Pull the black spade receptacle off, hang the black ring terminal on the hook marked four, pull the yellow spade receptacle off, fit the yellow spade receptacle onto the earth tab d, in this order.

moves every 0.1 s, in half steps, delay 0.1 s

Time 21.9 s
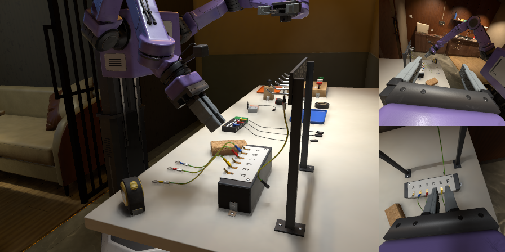C517 R517550411560575473459500409018e460447478 L575482530435507425424498565094e556462633

R503558508e507532475
R512532497e512524485
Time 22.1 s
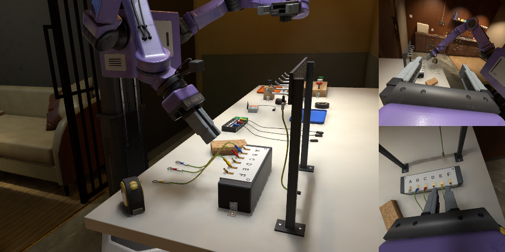C517 R516557413560575473459500409018e458450475 L575482530435507425424498565094e556462633

Re507512493
hold
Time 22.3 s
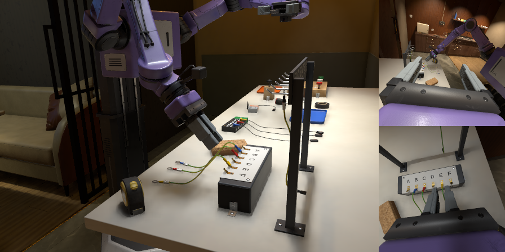C517 R517560413560575473459500409018e459452473 L576482530435507425424498565094e556462633

hold
hold
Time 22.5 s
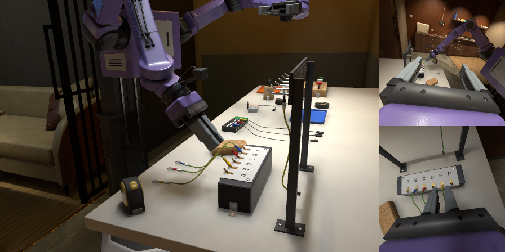C517 R517560413560575473459500409018e460453473 L576482530435507425424498565094e556462633

hold
hold
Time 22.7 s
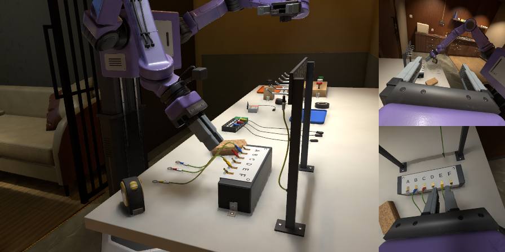C517 R517560413560575473459500409018e460453473 L575482530435507425424498565094e556462633

hold
hold
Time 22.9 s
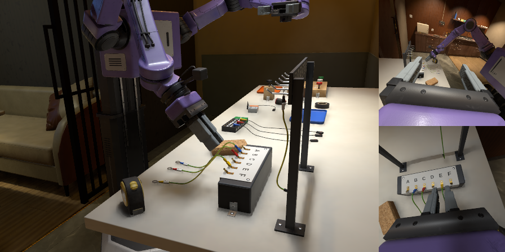C517 R517560413560575473459500409018e460453473 L576482530435507425424498565094e556462633

hold
hold
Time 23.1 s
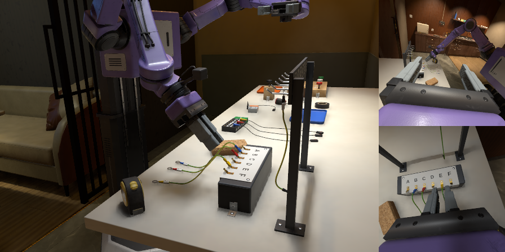C517 R517560413560575473459500409018e460453473 L575482530435507425424498565094e556462633

hold
hold
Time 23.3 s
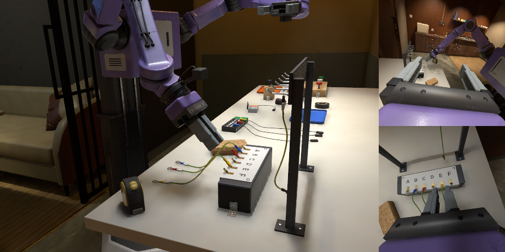C517 R517560413560575473459500409018e460453473 L575482530435507425424498565094e556462633

hold
hold
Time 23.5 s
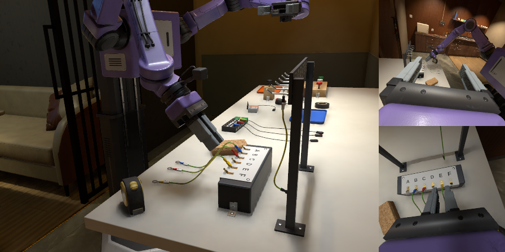C517 R517560413560575473459500409018e460453473 L575482530435507425424498565094e556462633

hold
R502500500
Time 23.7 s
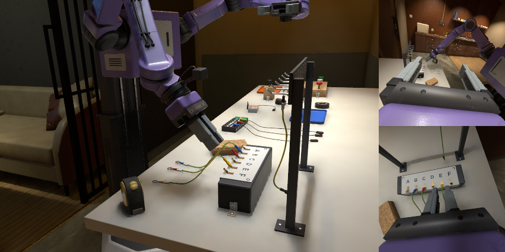C517 R517560413560575473459500409018e460453473 L575482530435507425424498565094e556462633

R510508497
R519518494
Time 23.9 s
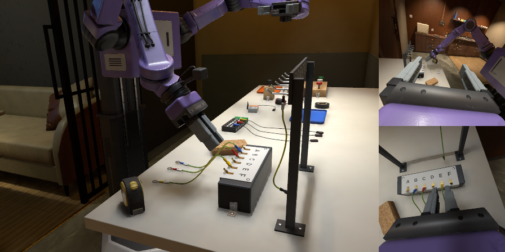C517 R517560413560575473459500409018e460453473 L575482530435507425424498565094e556462633

R529532487500500498500
R536540484
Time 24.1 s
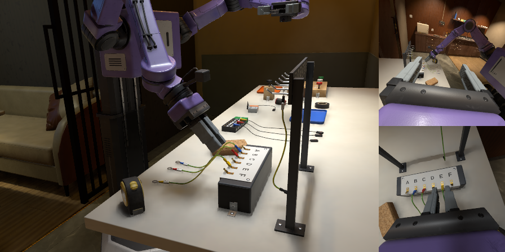C517 R519562412560576473459500409018e460454473 L575482530435507425424498565094e556462633

R534538485
R523528488
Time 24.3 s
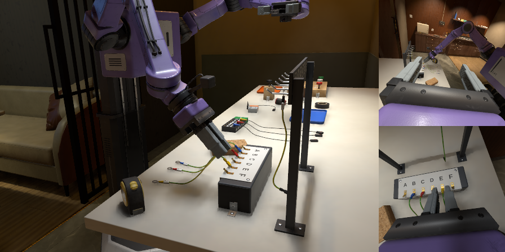C517 R523566410560575473459501409018e463459470 L575482530435507425424498565094e556462633

R513514495
R504506498
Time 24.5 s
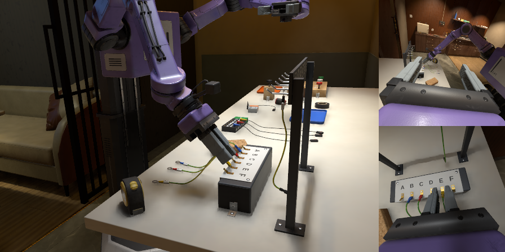C517 R524568410560575473459501409018e464461470 L576482530435507425424498565094e556462633

hold
R500500500498500500482
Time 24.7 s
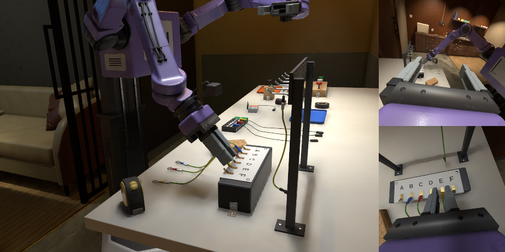C517 R524568410561575473459501409018e464461470 L575482530435507425424498565094e556462633

hold
hold
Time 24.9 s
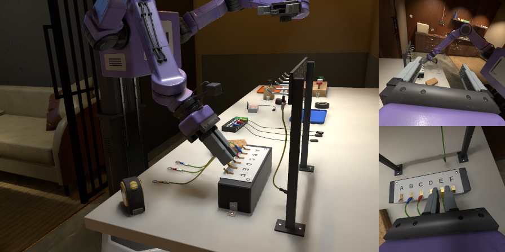C517 R524568410561575473459500409005e464462470 L575482530435507425424498565094e556462633

hold
hold
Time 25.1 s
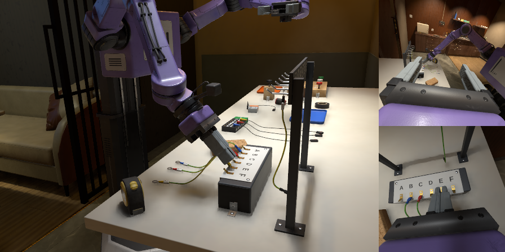C517 R524568410561575473459500409004e464461470 L575482530435507425424498565094e556462633

hold
R492492497508492497500e492502495
R482486494513488495500
R482486498506494497500
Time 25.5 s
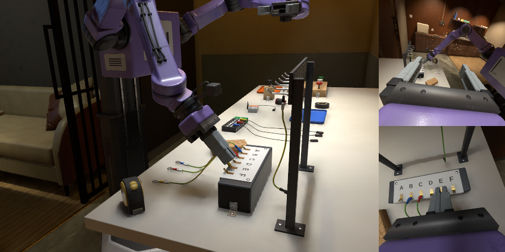C517 R524568410561575474460501409004e464462470 L576482530435507425424498565094e556462633

R486484503492508503500
R489484507479520508500
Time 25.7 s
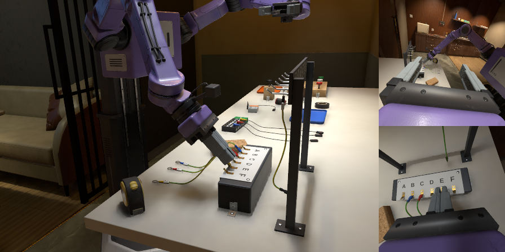C517 R524568410563575480464506407004e463462468 L577483530435507425424498565094e556462633

R489486511479522510500 L492496503
R487486509491508505500
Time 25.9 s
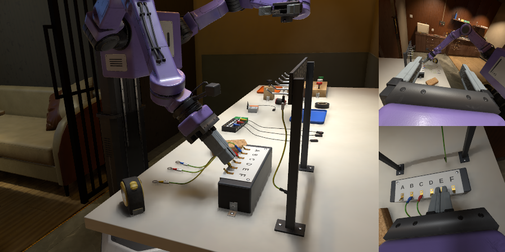C517 R524568410561575473459501409004e463461469 L576482530435507425424498565094e556462633

R484486502506494499500
R482486498519482492500
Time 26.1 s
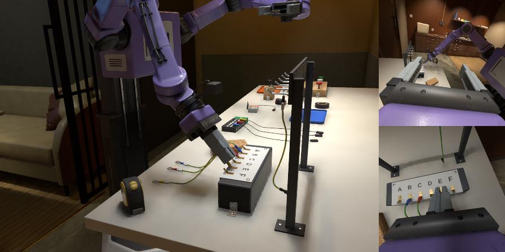C517 R524568410558574466455495411004e465459472 L576482529435507425424498565094e556462633

R481486494519480492500e453514465
R482486498506492497500
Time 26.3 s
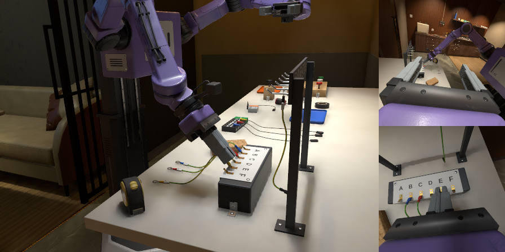C517 R524568410562575476461503408004e458462466 L576483530435507425424498565094e556462633

R486484503491508505500
R489484507481520508500e491472511
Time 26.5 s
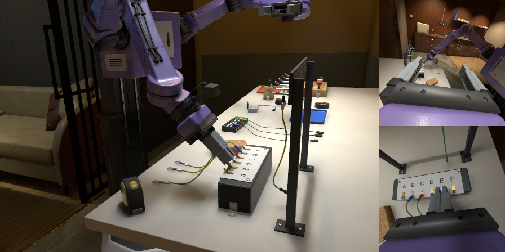C517 R524568410564575481464506407004e458462466 L576482530435507425424498565094e556462633

R491486513481522510500e515468526
R489488511489512507500e489482505
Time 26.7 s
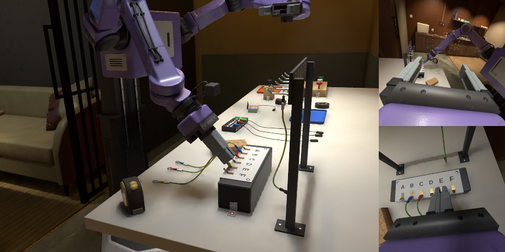C517 R524568410561575473459501409004e456461466 L576482530435507425424498565094e556462633

R487486509500498502500e452498479
R484486502510490497500e422514458
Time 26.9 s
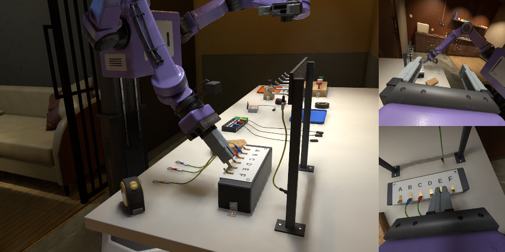C517 R524567410558575466454495411004e456460466 L576482529435507425424498565094e556462633

R482486496515484491500e451512473
R481486494517482492500e489508491
